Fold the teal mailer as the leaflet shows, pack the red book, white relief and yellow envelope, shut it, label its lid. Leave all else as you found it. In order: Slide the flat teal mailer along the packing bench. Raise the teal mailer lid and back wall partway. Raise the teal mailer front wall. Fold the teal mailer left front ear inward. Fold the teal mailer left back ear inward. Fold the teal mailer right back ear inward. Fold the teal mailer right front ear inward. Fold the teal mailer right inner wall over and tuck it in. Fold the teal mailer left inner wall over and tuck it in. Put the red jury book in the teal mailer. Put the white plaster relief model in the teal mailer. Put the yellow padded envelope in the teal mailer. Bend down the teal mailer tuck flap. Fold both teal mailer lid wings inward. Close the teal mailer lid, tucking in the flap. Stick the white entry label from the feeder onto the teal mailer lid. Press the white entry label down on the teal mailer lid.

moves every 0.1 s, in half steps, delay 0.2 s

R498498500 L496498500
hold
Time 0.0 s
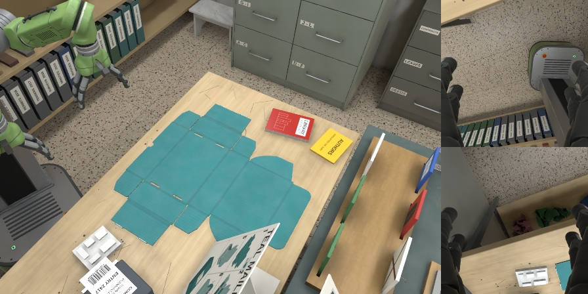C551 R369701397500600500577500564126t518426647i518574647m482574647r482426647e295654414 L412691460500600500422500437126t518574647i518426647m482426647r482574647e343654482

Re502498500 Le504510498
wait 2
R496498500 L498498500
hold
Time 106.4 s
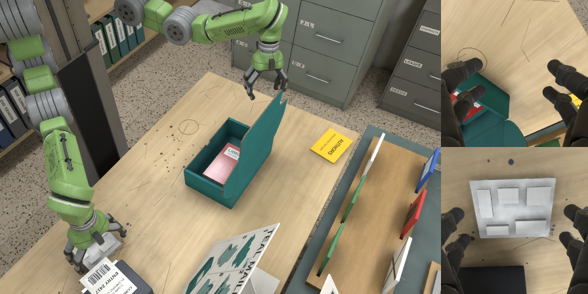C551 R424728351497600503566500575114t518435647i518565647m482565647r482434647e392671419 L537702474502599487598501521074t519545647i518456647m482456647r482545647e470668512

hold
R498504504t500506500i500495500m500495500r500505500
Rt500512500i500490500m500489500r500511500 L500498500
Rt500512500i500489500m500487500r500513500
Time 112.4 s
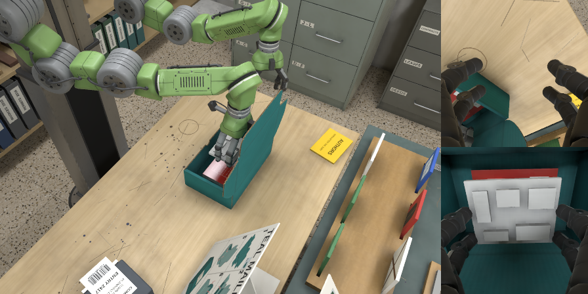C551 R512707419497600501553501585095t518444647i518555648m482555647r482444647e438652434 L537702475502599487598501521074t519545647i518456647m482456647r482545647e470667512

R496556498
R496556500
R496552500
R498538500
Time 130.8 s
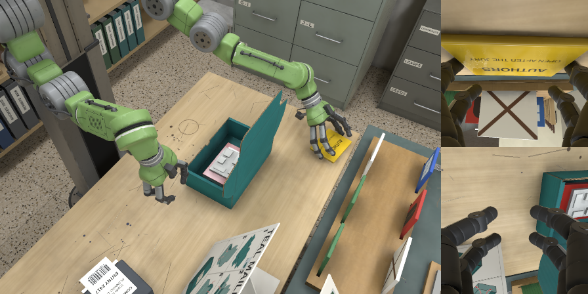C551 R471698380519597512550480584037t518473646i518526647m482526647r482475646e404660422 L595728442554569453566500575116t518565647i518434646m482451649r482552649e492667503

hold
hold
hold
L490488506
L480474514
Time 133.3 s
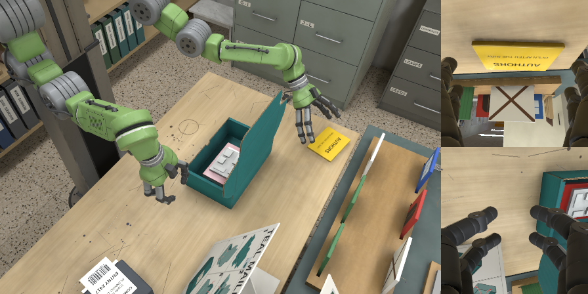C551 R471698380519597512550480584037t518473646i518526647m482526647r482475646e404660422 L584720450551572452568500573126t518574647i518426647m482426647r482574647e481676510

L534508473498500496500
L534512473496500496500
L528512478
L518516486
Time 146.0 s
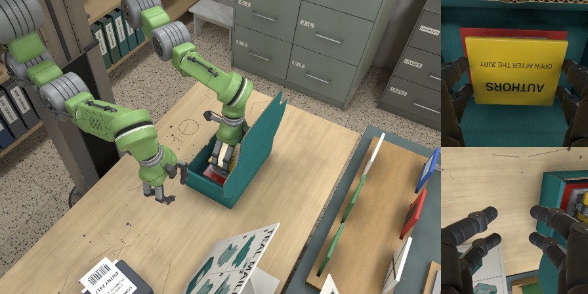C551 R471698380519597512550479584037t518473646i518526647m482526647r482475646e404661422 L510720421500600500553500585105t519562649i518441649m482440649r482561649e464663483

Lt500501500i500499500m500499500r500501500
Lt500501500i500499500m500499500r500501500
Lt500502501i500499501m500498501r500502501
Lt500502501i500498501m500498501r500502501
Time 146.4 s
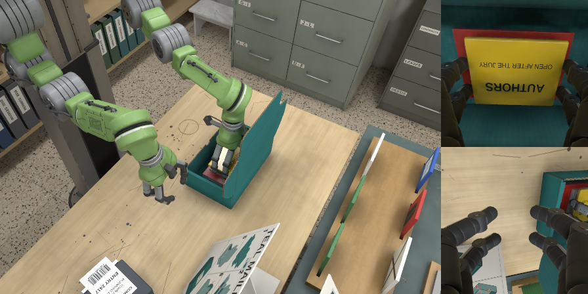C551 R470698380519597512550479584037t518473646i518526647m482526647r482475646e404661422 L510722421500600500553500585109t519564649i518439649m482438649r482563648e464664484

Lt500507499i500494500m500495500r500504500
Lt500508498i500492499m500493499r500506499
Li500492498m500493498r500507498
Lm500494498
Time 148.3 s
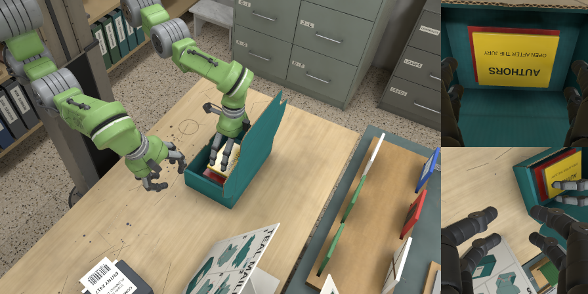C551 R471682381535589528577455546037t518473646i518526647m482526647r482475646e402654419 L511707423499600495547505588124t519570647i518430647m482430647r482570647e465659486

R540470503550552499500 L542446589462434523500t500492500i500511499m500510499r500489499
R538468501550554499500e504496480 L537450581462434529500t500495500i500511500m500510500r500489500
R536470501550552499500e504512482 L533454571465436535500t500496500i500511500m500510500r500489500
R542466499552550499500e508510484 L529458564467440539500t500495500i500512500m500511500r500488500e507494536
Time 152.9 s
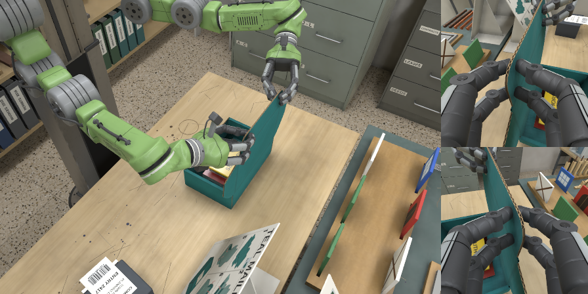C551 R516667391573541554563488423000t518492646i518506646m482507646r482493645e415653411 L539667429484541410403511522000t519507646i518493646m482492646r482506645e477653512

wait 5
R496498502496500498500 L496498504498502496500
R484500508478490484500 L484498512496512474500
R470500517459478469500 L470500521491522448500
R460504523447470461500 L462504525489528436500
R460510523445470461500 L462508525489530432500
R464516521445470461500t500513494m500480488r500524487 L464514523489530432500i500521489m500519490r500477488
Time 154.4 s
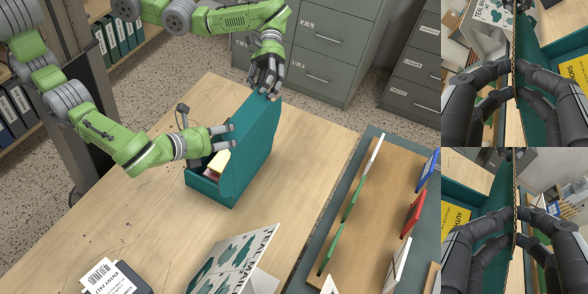C551 R505670398574540554561427470000t519493645i518506645m482504646r482491647e406664418 L528670436484539409446573541000t519506645i518493645m482495645r482509647e467664517

R478530510443470461500 L480530512491530432500
R482530508443470461500m500481490 L484530510491528434500
R486530506443470461500 L486530508491530434500t500486492m500516492r500477487
R488530504443470461500 L490530508491530434500
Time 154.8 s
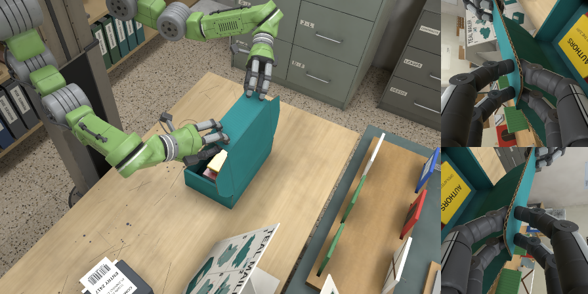C551 R501675401574540554539409514000t519492646i518506645m482504645r482491646e403670421 L524675438484540410496591541000t519507646i518493645m482495644r482509647e463670519

R492528504453474469500t500511495i500483492m500486494r500519491 L492526504493528442500t500489494i500516492m500512495r500482491
R500508500494496500500t500504498i500494497m500495498r500507497 L500506500502504494500t500496498i500506497m500505498r500493497
R508486496537518531500t500500499i500500499m500499499r500499500 L508484494511480548500t500500499i500500499m500501499r500501500
R510478494553528543500t500499500i500501500m500499499 L510476494513472568500t500501500i500499500m500500499
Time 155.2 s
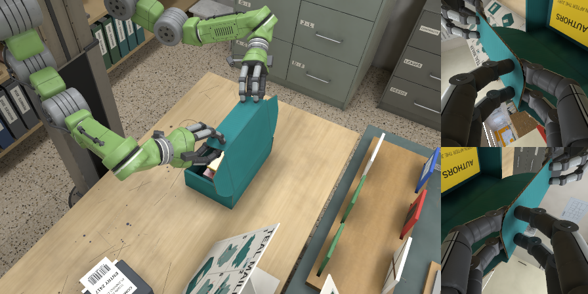C551 R499680401575539554511413548000t519491647i518507646m482506646r482490647e401674422 L522680439485540410539586531000t519508646i518492646m482494645r482509647e461674520

R510478496549526539500t500499500i500502500m500500499r500498500 L508478494511474560500t500501500i500498500m500500499r500502500
R508482496539522529500t500498500i500502501m500500499r500497500 L508482494509480546500t500502500i500497501m500499499r500503500
R508484496528516522500t500495500i500506500m500504499r500494500 L508484494507484536500t500506500i500493501m500495500r500506500
R508486496524514520500t500490500i500513500m500512500r500490500 L508486496507486530500t500510500i500486501m500487501r500510500
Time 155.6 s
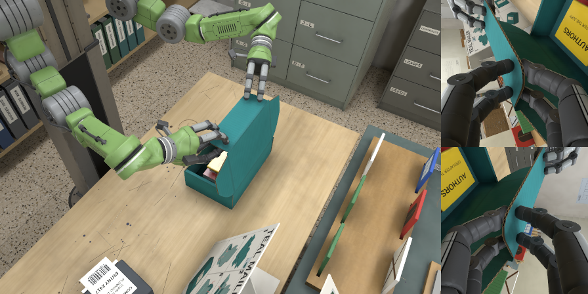C551 R501675400573541554541410513003t519490647i518509646m482509646r482489647e403669420 L524676438484540410493591542003t518510647i518491645m482491645r482510647e464669519

R506486494524514518500i500514500m500513500r500492500 L508486498504486528500t500509500i500489501m500486502
R500484492522512516500i500512500m500509501 L508484504504488524500m500492501
R488480486516510514500m500503501 L508480518504490522500i500499500m500498501
R463470471510506508500i500499501 L509470546502494512500
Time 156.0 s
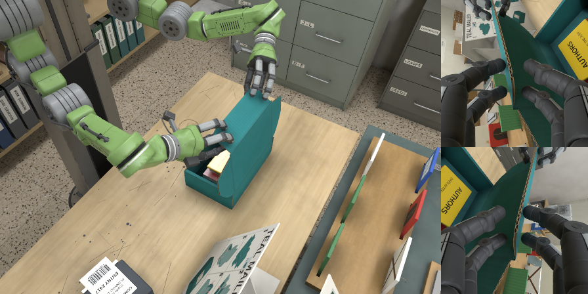C551 R503673399574541554553416492026t519480647i518522646m482520646r482480647e405666419 L527673437484541410469585544025t518520647i518479647m482479646r482520647e466666518

R445466459500498500500t500497500i500498500m500501500r500498500 L511466568500502500500t500502500i500499500m500499500r500502500
R455476457480478484500i500498500 L519476562496522474500
R477490458459456471500t500498500 L527490540491544452500
R499504462449442463500 L532504517489556438500
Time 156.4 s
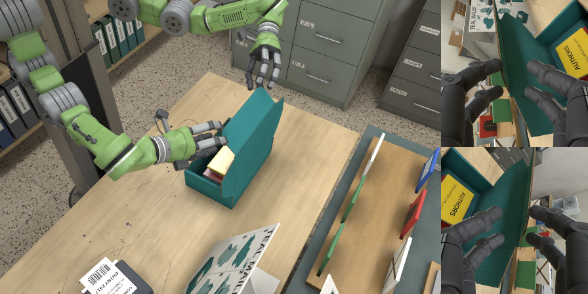C551 R495667392573541555556418488030t519478647i518524647m482522647r482478647e404663414 L529667447483541410464582544028t518522647i518478647m482478646r482522647e469663521

R511510468445438459500 L534510503489560432500
R514512474443438459500 L530512499489562430500
R510508478441440457500 L526510502489562428500
R508506478441440457500 L522508504489562428500
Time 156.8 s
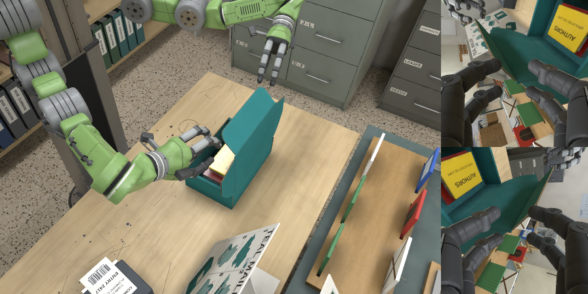C551 R495669385559545567526411537031t519477647i518523646m482523647r482477647e413656402 L536669450467545417522589540030t518523647i518477647m482477646r482522647e484657518

R508508480441438459500 L522506504489562428500
R510508478441438459500 L524508502489562430500
R512510478443440459500 L526510500489560430500
R512510476443440459500e530472489 L526510500489560430500
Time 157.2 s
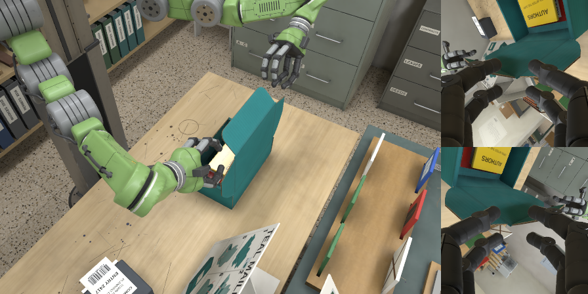C551 R497671380544558569475434571031t519477647i518523646m482523647r482477647e422649395 L541671451458558430575566509030t518523647i518477647m482477646r482522647e495650513

R510510478441440457500e526472498 L524510502489560428500e518486478
R508508480441438457500e518480504 L522508502489560428500e510488482
R506506482445442461500e512490502 L518504502489558434500e504498484
R502504490466464475500e508496504 L508506504493538458500e502508490
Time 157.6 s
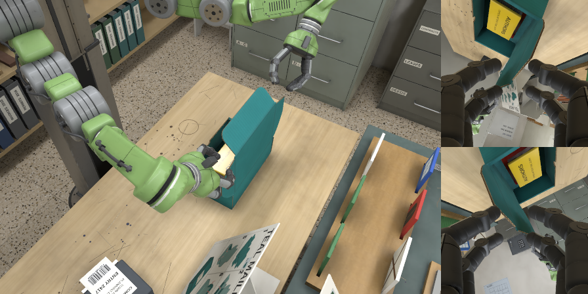C551 R500674374535573559430479568031t519477647i518523646m482523647r482477647e426644393 L548674451463573442592521467030t518523647i518477647m482477646r482522647e498647509

R500500498486486490500 L502500502
hold
hold
R504518514498500498500t500504500i500497500m500497500r500503500 L488518490498498498500t500497500i500503500m500502501r500497500
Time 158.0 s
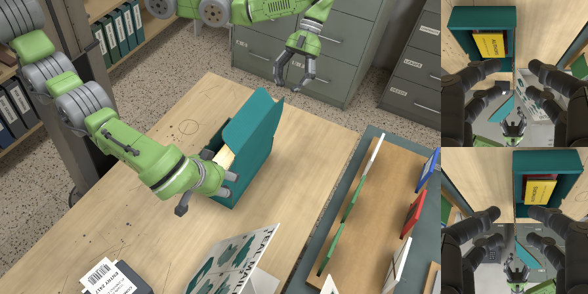C551 R501675372534579551415503552031t519477647i518523646m482523647r482477647e427644394 L550675451469579447585497447030t518523647i518477647m482477646r482522647e498648508

R510536526498500496500t500503499i500497499m500497499r500504499 L478536478498498496500t500498500i500504499m500502500r500496499
R513542532t500508498i500489497m500489497r500511497 L476542474498500496500t500493498i500511497m500510497r500488496
R512536526500500498500t500501500i500499500m500499500r500501500 L482534476t500499500i500502500m500502500r500498500
R512532524t500505499i500494499m500494499r500506499 L486534478t500495498i500507498m500508498r500493498
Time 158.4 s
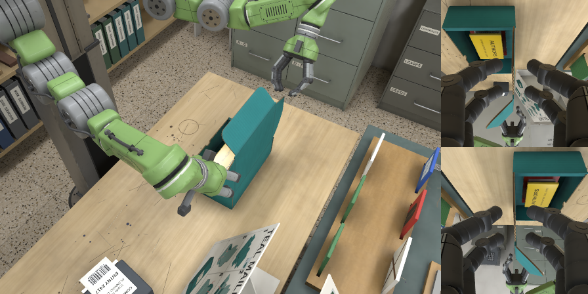C551 R502680375535579550415505552025t519480646i518521646m482520646r482480646e427650397 L547680448471579446585495447025t518521646i518480646m482479647r482519646e495654507

R512530522t500500501i500502502m500502502r500499502 L486532478t500500501i500499502m500499502r500502502
R508518516t500503501i500498501m500498501r500503501 L490518486t500497501i500502501m500503501r500498501
Rt500503501i500498501m500498501r500503501 Li500502501m500502501r500498501
R496498502t500505500i500496500m500496500r500505500 L496498502t500496500i500504500m500505500r500496500
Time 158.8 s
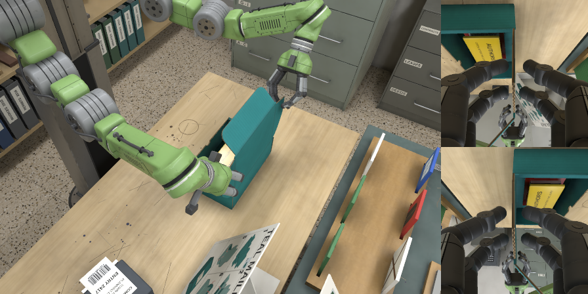C551 R506687379535579550415505552017t519484646i518517646m482516646r482484646e428654400 L545687443471579445585494447016t518517646i518485646m482484646r482515646e493659505

Rt500505500i500495500m500495500r500505500 Lt500495500i500505500m500505500r500495500
Rt500505500i500495500m500495500r500505500 Lt500495500i500504500m500505500r500496500
Rt500505500i500495500m500495500r500505500e504514498 Lt500495500i500505500m500505500r500496500
Rt500505500i500495500m500495500r500506500 Lt500495500i500505500m500505500r500495500
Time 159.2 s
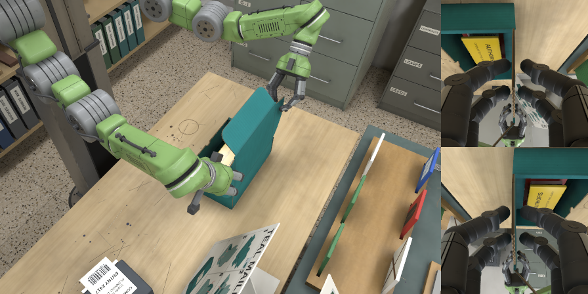C551 R506688379536579550415505552007t519489647i518513646m482512646r482489647e428655400 L545688443471579445585494447007t518512646i518489646m482489647r482511646e493659505

Rt500505500i500495500m500495500r500501500 Lt500495500i500505500m500505500r500495500
Rt500503499i500496499m500496499r500505498 Lt500499499i500502499m500502499r500498499
Rt500508495i500488494m500488494r500514493 Lt500494497i500511495m500511495r500490495
Rt500514492i500480489m500480489r500522488 Lt500488494i500519490m500519490r500482490
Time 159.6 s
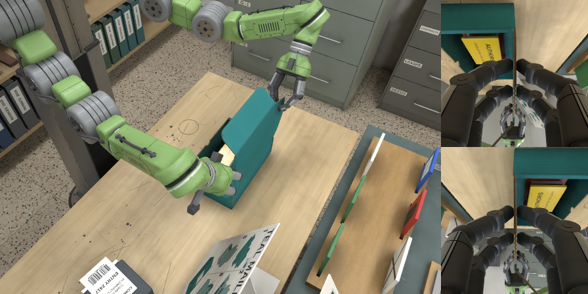C551 R506687379536579550415505552000t519493648i518509647m482508647r482492647e428655399 L545687443471579445585494447000t518508647i518492647m482492648r482508647e493659505

Rt500516491i500478487m500478487r500524486 Lt500485492i500523487m500523487r500477487
Rt500515492i500479488m500479488r500523487 Lr500478488
hold
Li500521488
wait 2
R496498502500504498500 L496498504500496500500
R488498508500526496500 L486500508498474498500
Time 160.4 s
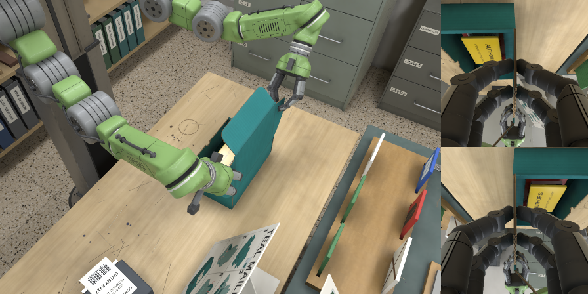C551 R506688379536579550415505552000t519494646i518507646m482507646r482493646e428656400 L545688443471579445585494447000t518507646i518493646m482494646r482507646e493659505

R478500516500548494500 L476500512494450496500
R470500525500560492500e437588559 L466500517492440496500e454548519
R472502526502564490500 L464502515490438498500
R478504526504564490500 L466504509488436496500
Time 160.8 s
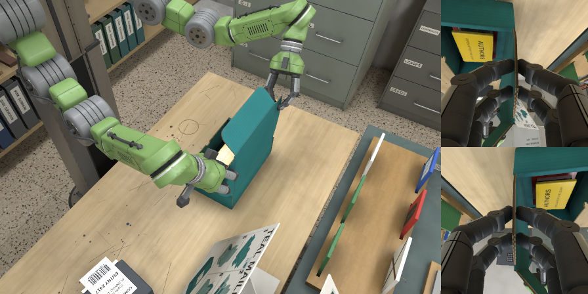C551 R503688381551577537433509574000t519494646i518507646m482507646r482494646e419668408 L542688444489577438596492473000t518507646i518494646m482494646r482507646e482669510

R482506526504562490500i500482490r500521488 L468506503488436498500i500519490
R488508526504562490500 L470506499488438500500
R490508528506562490500 L470508495488438500500
R495510530508562488500 L470508493486436500500
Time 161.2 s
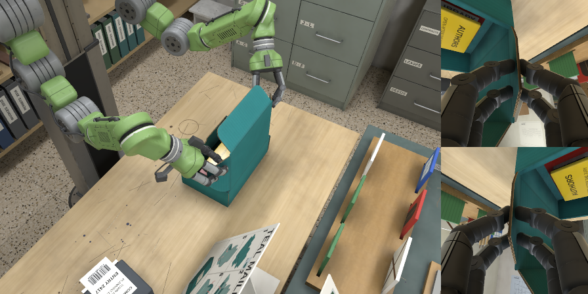C551 R499688386568573510473511596000t519493646i518506645m482508646r482494646e406681423 L536688446521572434598489519000t518508646i518495645m482493646r482507646e463682515

R497510530508562486500 L472508490484436500500
R498508528506562486500 L474508488484438500500
R500508528508562486500 L474506486484438500500
R504508528508562486500 L476506484484438500500
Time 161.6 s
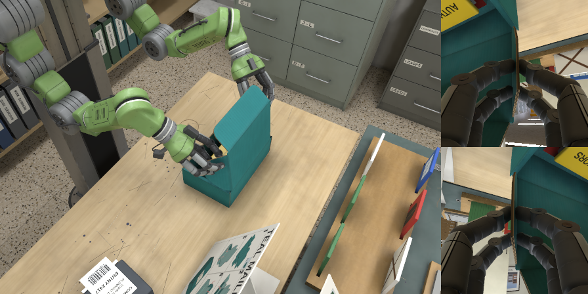C551 R498689391572567481519508598000t518494646i518507645m482508646r482494646e397688435 L531689444549567444579493561000t518508646i518494645m482493646r482506646e448688518

R504508526508558484500 L478506484482442500500
R496514524502544478500 L478512492480456492500
R488520522496528472500 L474520502478472482500
R476528522487514468500 L470526513478486472500i500518491
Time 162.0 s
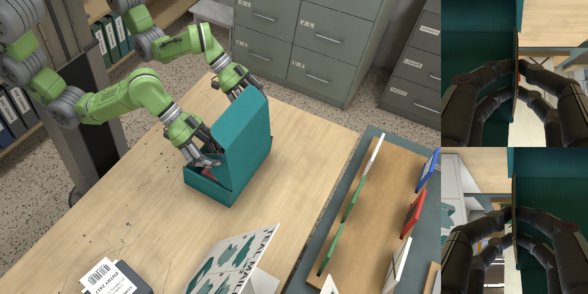C551 R498690395567560456556499583000t518494646i518507645m482508646r482494646e392690442 L528691442569560460549501587000t518508646i518494645m482493646r482506646e440690518

R470534521479504464500 L470532519477496466500
R470540517475498462500 L472538520477502460500
R472542514473494462500 L476540518479506458500
R474544510473492466500i500482491m500477487r500520489 L478540518481506458500
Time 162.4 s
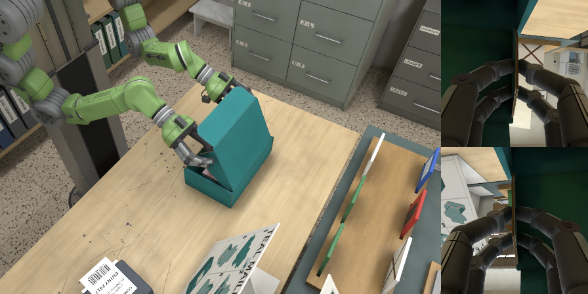C551 R493695398576536446560495580000t518494646i518507645m482508646r482495646e373695447 L522696445582536457545505589000t518507646i518494645m482493646r482506646e429696533

R478544508473492468500 L482540516483508462500
R486534508482494478500 L486528508490508474500
L492514504
L498502500498500496500
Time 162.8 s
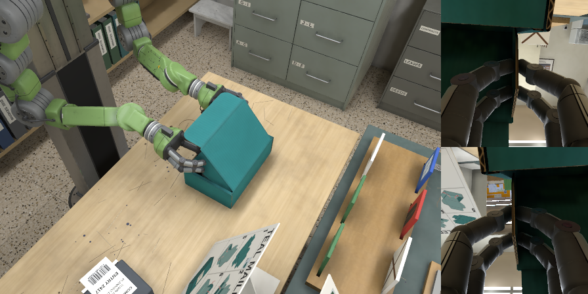C551 R489702401583510446555498584000t518494646i518507645m482508646r482495646e361697449 L518703448586511449551502586000t518507646i518494646m482493646r482506646e421698543

R500504500
L500498500
Lt500487494i500516492m500519490r500482490
Lt500495497i500507497m500508496r500492496
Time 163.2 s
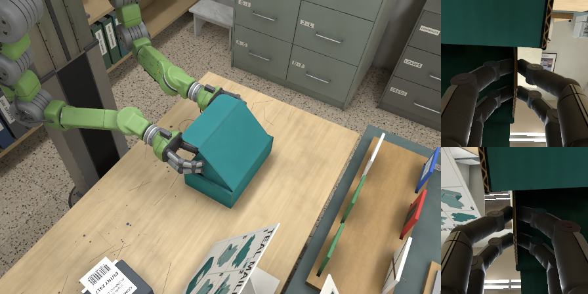C551 R489702401584509446554497584000t518494646i518507645m482508646r482494646e361697449 L518703448586509449551502586000t518507646i518494646m482493646r482507646e421698544

Lt500501500i500499500m500499500r500501500
Lt500501500
Lt500501500i500498500m500498500r500501500
Lt500501500i500498500m500498500r500501500
Lt500504500i500495500m500495500r500504500
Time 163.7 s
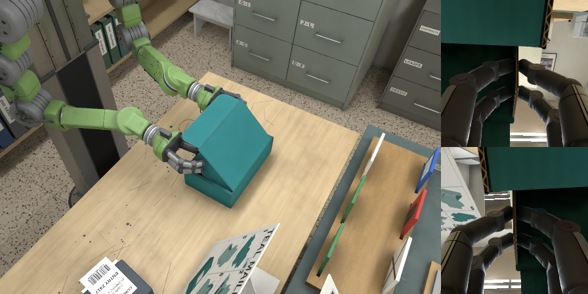C551 R489702401584509446554497584000t518494646i518507645m482508646r482494646e361697449 L518703448586509449551502586002t518510646i518492646m482491646r482509647e421698544

Lt500506499i500494500m500494500r500507499
Lt500506500i500494501r500506500
Lt500502500r500503500
hold
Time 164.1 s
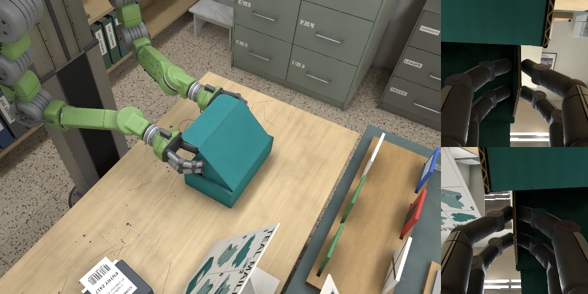C551 R489702401584509446554497584000t518494646i518507645m482508646r482495646e361697449 L518703448586509449551502586014t518516646i518487646m482486646r482515646e421698544

Li500499500m500499500
L496500502
L472496516
L443492537t500502500i500497500m500497500r500503500
L443486559514498500500t500508500i500492500m500492500r500508500
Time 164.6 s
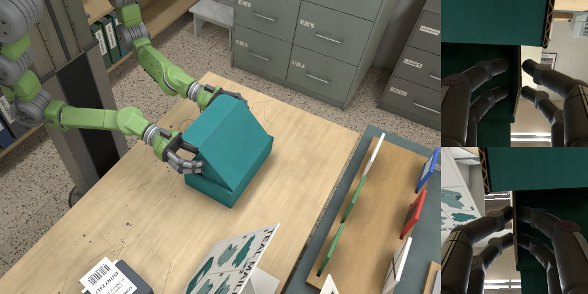C551 R489702401584509446554498584000t518494646i518507645m482508646r482495646e361697449 L516703449586509449551502586015t518516646i518485647m482485646r482515646e420697546

L463478575534496497500t500513500i500487500m500487500r500513500
L495468580554496495500t500516500i500483500m500483500r500517500
R500502500 L519458578570498497500t500513500i500486500m500486500r500514500
L525444552576508501500t500507500
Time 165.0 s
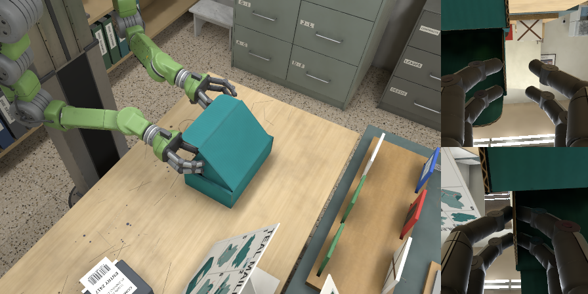C551 R489703401584509446554498584000t518494646i518507645m482508646r482494646e361697449 L508699463587518454549483585040t518529646i518473647m482473647r482527646e414692558

L516430516578522507500
Re500502500 L508420490576532513500e547480423
L502418476574538517500
L493432460566546519500
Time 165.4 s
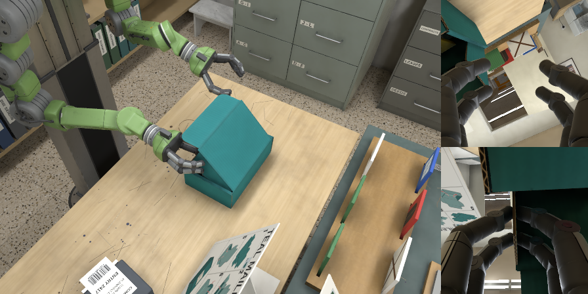C551 R489703401584509446554498584000t518494646i518507645m482508646r482495646e361698449 L512686469580545460560444558055t518536646i518464647m482464646r482536646e415687548

L485448440554556523500
L479470428536560527500
L475486424523558530500
L475500424515554530500
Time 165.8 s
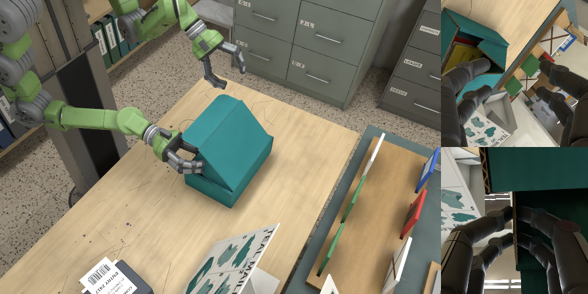C551 R489703401584509446555498584000t518494646i518507645m482508646r482495646e361698449 L509676458556571457581441507056t518536646i518464647m482464646r482536646e432679528

L475504424511552530500
L475504424509550530500
L475504424509550530500
L479512430506540524500
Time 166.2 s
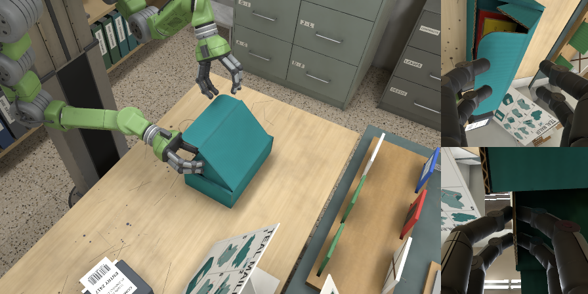C551 R489703401584509446555498584000t518494646i518507645m482508646r482495646e361698449 L502676442521584450586460469056t518536646i518464647m482464646r482536646e445669516

Rt500514493i500484493m500479489r500518491 L487520440504526516500
Rt500507497i500492497m500490496r500508496 L493528452502514510500
Rt500499500i500500499m500500501r500499500 L497530464
Rt500499500i500501500m500501500 L500520478
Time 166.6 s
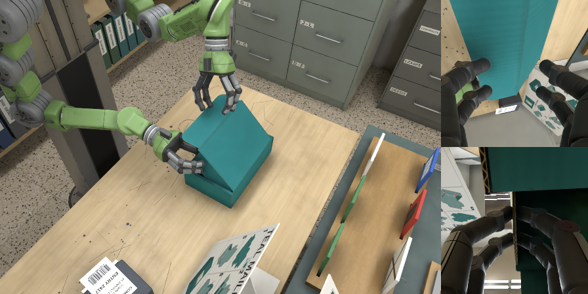C551 R489703401584509446554498584000t518494646i518508646m482508646r482494646e361698449 L499680429499587451582472449056t518536646i518464647m482464646r482536646e453663507

R498500502t500499500i500502500m500501500r500499500 L500508492
R476498516t500499499i500502500m500502499r500499499
R447494535t500501500i500501501m500501500r500499500 L498502502
R422486527494500510500t500501500i500497501
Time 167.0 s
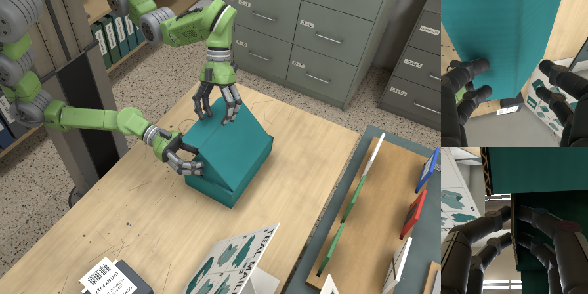C551 R487703402584509446554498584003t518490647i518509646m482510646r482492646e359697449 L499682426499587451582473449056t518536646i518464647m482464646r482536646e454664506

R416478503488502526500t500501500
R428474471483502540500t500499500i500495500
R445474445479500550500t500504498i500495498m500495498r500505498
R463476433477496554500t500511496i500488494m500486494r500514494
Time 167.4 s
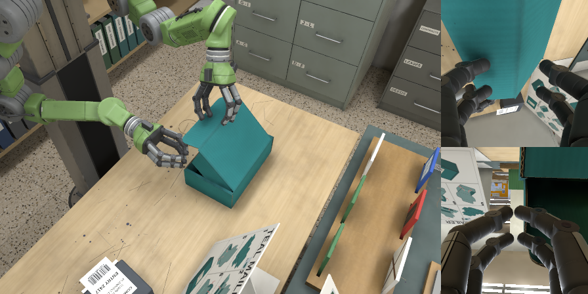C551 R471700403581519444554513583000t518491647i518507647m482511647r482491647e345691452 L499682426499587451582473449055t518536646i518464647m482464646r482536646e453665506

R491484438477486554500t500516493i500481489m500479490r500521489
R517490444479476554500t500515492i500480488m500480489r500520489
R541494443481466556500t500515492m500481490
R559498441483456560500t500508496i500489494m500490495r500510495
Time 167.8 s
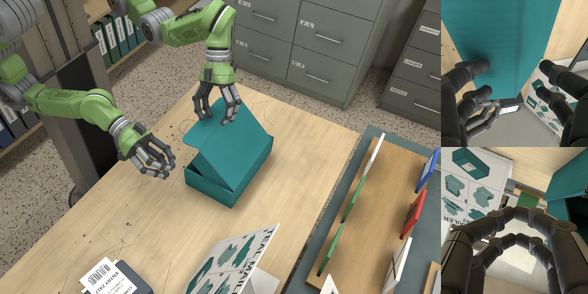C551 R468697389574541446536544582000t518494646i518505646m482506645r482496645e356690458 L499682426499587451582473449056t518536646i518464647m482464646r482536646e453665506

R573500443485450562500t500500499i500499499m500500499r500500499
R579502445485448562500i500499499m500501500
R587506455487448558500i500499499
R600512470491450552500m500499500r500501500
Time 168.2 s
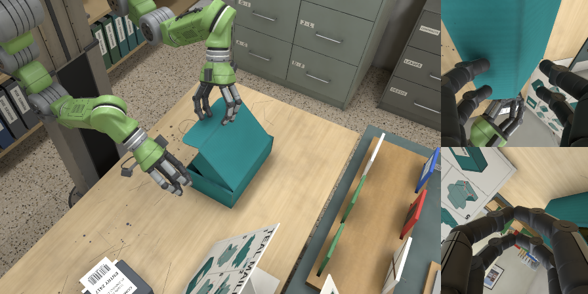C551 R483698377566566464484559580000t518493646i518506646m482508645r482494645e385689441 L499682426499587451582473449056t518536646i518464647m482464646r482536646e453665506

R608518488497454542500
R612524502501458532500t500500501i500500501m500500501r500499502
R614528510502460526500i500499501m500499501r500500501 Li500501500
R614530516502462524500t500501501i500499501r500501501
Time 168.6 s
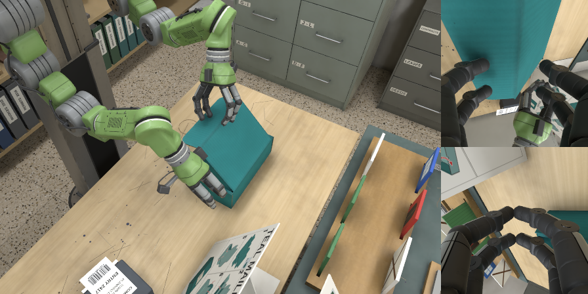C551 R504702373551584482442550565000t518493646i518507646m482508646r482494646e412678424 L499682426499587451582473449056t518536646i518463647m482464646r482536646e453665506

R605532530504468522500t500502500m500497500r500502500
R591536554504480516500t500500499m500500499r500501500
R577540579504490512500t500506496i500490495m500491495r500510495e566452515 Le502502498
R564542595504496508500t500512493i500481490m500482491r500518490e554466529
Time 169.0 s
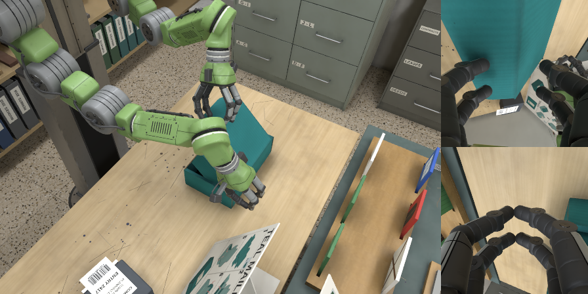C551 R526709379540592495422537550000t518493647i518507647m482508646r482494647e433665417 L499682426499587451582473449056t518536646i518463646m482464646r482536646e453665506

R550544591504500506500t500512494i500482490r500518490
R533552575t500504499i500493497m500493498r500507497
R517548552t500501500i500497499m500498500r500503499
R498544528500500500500i500498499m500498499r500502499
